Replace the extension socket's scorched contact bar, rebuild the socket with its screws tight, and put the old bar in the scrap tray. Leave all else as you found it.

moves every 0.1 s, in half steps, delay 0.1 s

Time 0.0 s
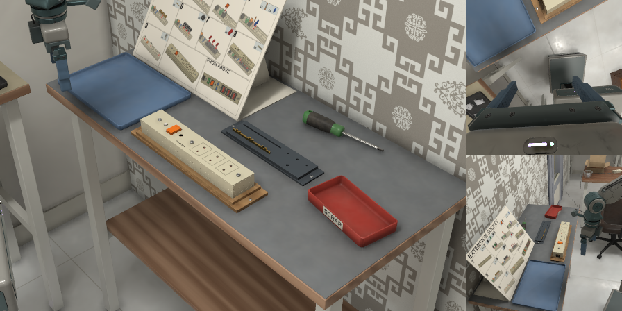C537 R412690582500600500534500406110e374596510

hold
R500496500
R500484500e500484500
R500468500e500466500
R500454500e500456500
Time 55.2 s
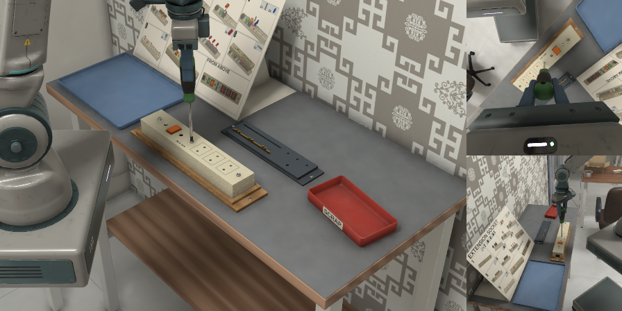C537 R479681567500600500497500600030e433571512

R500486500500508500500
R500486500500548500500
R497492500500592500500
R498498501500614500500
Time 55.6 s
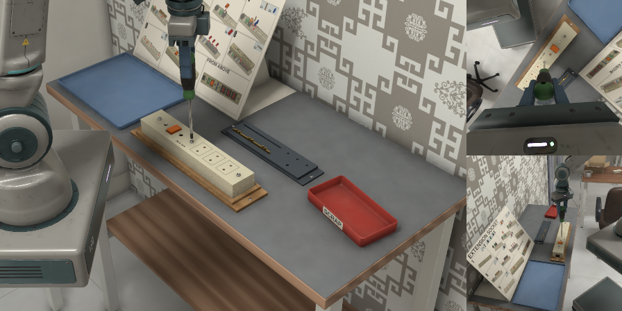C537 R479680567500600500530500595030e431571512

R500500500500620500500
R500500500500620500500
R497500500500620500500
R498500501500622500500
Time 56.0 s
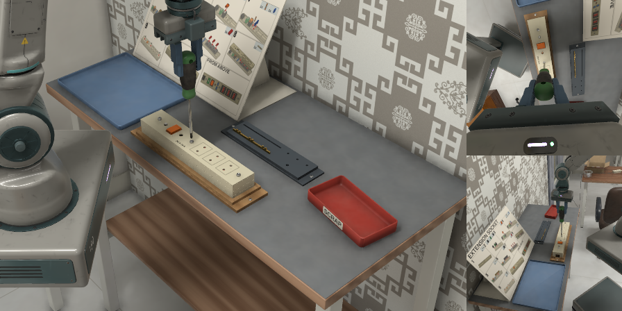C537 R479680567500600500587500549030e430571512

R498500501500622500500
R501500502500620500500
R500498500500620500500
R500498500500620500500
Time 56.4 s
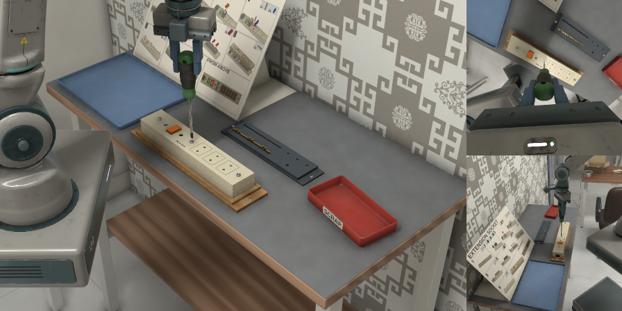C537 R479680567500600500589500455030e429571513

R500500500500622500500
R501500502500622500500
R501500502500620500500
R502500499500620500500
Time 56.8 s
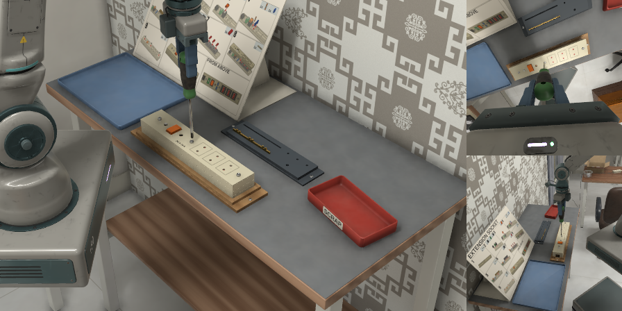C537 R479680567500600500533500406030e429571514

R502500499500620500500
R500498500500622500500
R500498500500622500500
R500500500500620500500
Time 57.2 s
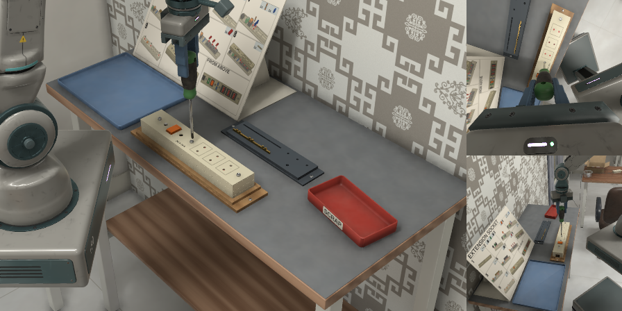C537 R479680567500600500449500414030e429571514

R502500499500620500500
R502502499500622500500
R500506497500614500500
R500512497500572500500
